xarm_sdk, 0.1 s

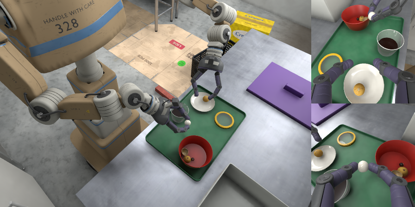R 554 32 93, 59 50 -63, 55 -82 -13, 16, tips 0 -17 146, 0 16 146. L 530 177 91, 32 -68 -66, -92 -39 -5, 36, tips 0 27 146, 0 -26 147. Base. Camera 713 -317 734, -38 43 -82, 75 67 1
right.set_servo_cartesian([553.9, 31.7, 92.9, -168.0, -50.0, 24.6])
right.set_gripper_position(109)
right.move_thumb(0.0, -16.6, 145.9)
right.move_index(0.0, 16.1, 146.4)
left.set_servo_cartesian([529.7, 177.2, 91.0, -175.7, -48.9, -70.4])
left.set_gripper_position(244)
left.move_thumb(0.0, 26.8, 146.1)
left.move_index(0.0, -26.1, 146.7)
base.move(0.0, 0.0, 0.0)

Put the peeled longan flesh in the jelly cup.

right.set_servo_cartesian([509.7, 61.9, 93.6, -172.5, -51.4, 33.1])
right.set_gripper_position(7)
right.move_thumb(0.0, -9.6, 142.9)
right.move_index(0.0, 6.1, 142.4)
left.set_servo_cartesian([516.5, 212.3, 84.1, -178.6, -48.0, -72.6])
left.set_gripper_position(247)
left.move_thumb(0.0, 26.7, 146.0)
left.move_index(0.0, -26.3, 146.6)
base.move(0.0, -0.1, 0.0)
